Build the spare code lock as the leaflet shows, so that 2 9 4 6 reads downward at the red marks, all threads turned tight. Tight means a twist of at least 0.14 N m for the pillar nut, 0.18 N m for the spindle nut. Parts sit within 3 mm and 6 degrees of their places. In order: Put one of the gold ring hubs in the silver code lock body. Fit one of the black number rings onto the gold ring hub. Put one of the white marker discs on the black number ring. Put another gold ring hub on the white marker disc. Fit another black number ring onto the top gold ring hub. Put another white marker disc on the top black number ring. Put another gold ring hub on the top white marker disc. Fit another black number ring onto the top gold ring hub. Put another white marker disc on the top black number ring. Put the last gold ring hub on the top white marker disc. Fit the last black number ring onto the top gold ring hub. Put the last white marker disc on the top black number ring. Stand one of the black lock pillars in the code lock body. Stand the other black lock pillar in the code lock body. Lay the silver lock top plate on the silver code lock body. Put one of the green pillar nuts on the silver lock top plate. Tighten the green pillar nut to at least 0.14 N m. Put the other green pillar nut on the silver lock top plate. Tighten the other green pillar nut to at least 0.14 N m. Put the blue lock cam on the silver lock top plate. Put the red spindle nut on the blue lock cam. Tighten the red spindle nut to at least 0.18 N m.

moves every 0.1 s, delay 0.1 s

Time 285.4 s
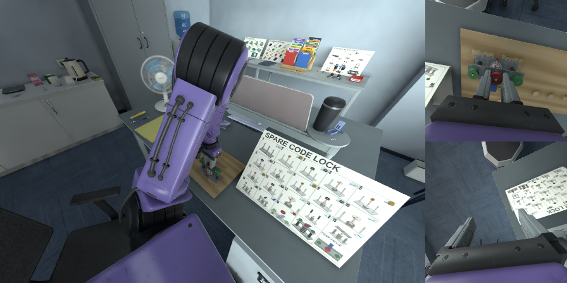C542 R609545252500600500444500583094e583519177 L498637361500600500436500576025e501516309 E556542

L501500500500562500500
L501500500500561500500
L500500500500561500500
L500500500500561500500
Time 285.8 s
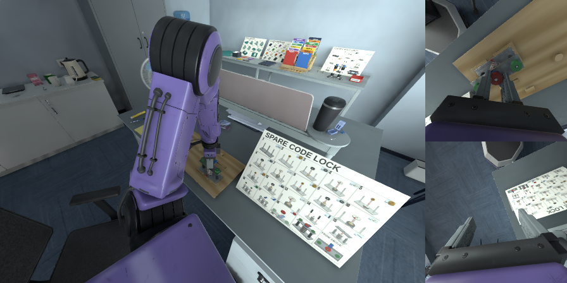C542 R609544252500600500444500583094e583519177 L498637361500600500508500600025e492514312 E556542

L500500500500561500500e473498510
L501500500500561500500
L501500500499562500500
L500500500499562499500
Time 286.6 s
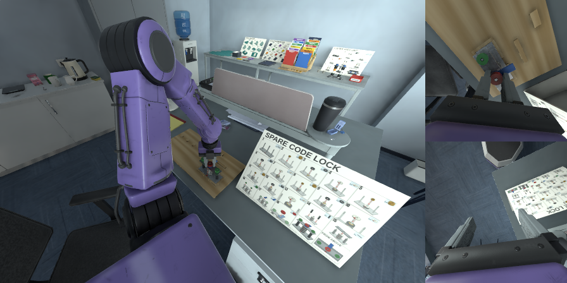C542 R609544252500600500444500583094e583519177 L498637361500600500600500495027e471514319 E556542

L500500500
hold
hold
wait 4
L500501499500501500510
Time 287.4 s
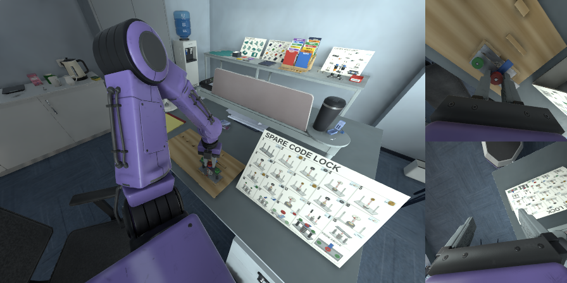C542 R609544252500600500444500583094e583519177 L498637361500600500597500477027e467515321 E556542

L500501499500501500507
hold
hold
hold
hold
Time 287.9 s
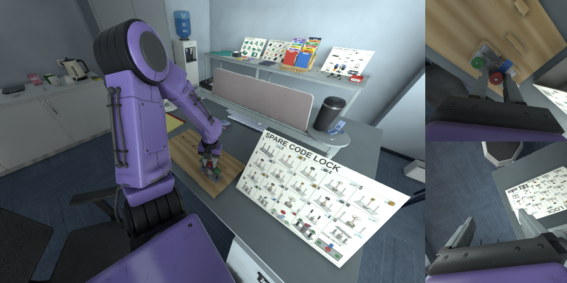C542 R609544252500600500444500583094e583519177 L498638361500600500597500476034e467515321 E556542

L500485500e508491485
L499469500500500500536e521482468
L499452500e536477449
L500445499e543480442
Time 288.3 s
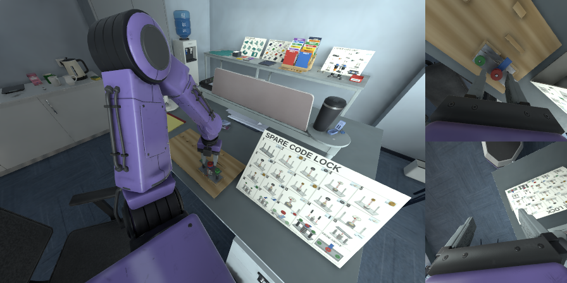C542 R609544252500600500444500583094e584519177 L498631360500600500597500476058e470512315 E556542

L502440500e543487440
L502442501e536494448
L501461501e523499467
L500482500e511500486
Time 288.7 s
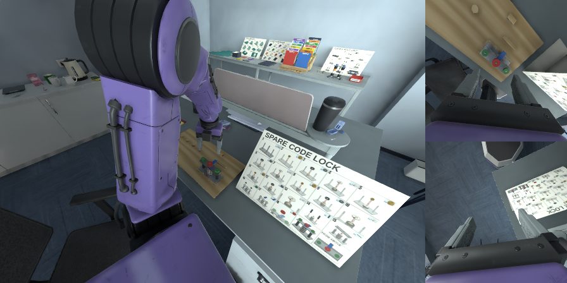C542 R609545252500600500444500583094e583519178 L498610361500600501597500476070e484507295 E556542

Le503500498
L500500500499500500500
hold
hold
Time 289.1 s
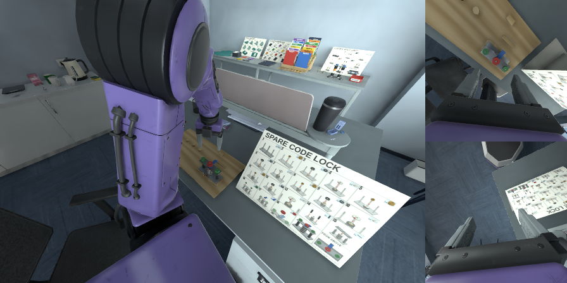C542 R609544252500600500444500583094e583519177 L498608361500600500597500476070e487507291 E556542

hold
hold
hold
hold
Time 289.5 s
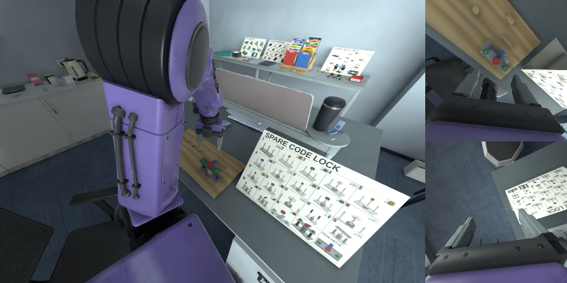C542 R609545252500600500444500583094e583519177 L498607361500600500597500476070e487507291 E556542

hold
hold
hold
hold
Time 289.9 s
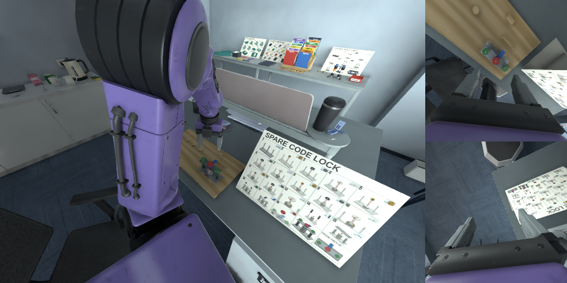C542 R609545252500600500444500583094e583519177 L498607361500600500597500476070e487507291 E556542

done
